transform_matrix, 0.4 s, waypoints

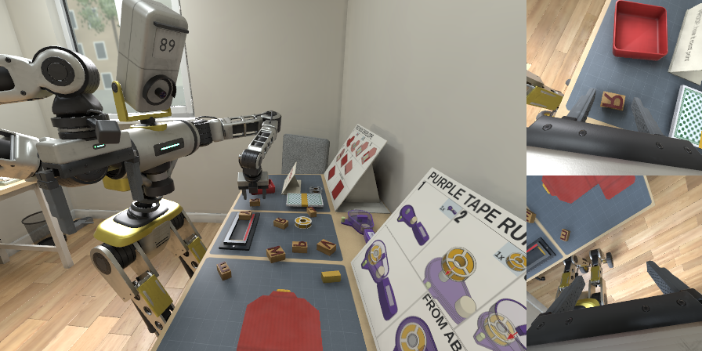R 263 -310 261, 0 0 -100, 0 -100 0, 110. L 253 257 41, -21 46 -86, 91 41 -1, 64. Base. Camera 658 -536 437, -39 86 -33, 91 40 -4
right matrix: 1.000 0.000 0.000 0.263 0.000 -1.000 0.000 -0.310 0.000 0.000 -1.000 0.261; gripper: 0.110
left matrix: -0.352 0.912 -0.211 0.253 0.789 0.411 0.457 0.257 0.503 -0.005 -0.864 0.041; gripper: 0.064
base: 0.000 0.000 0.000

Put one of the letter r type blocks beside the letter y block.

left matrix: -0.360 0.910 -0.205 0.252 0.788 0.414 0.455 0.257 0.500 0.002 -0.866 0.027; gripper: 0.030
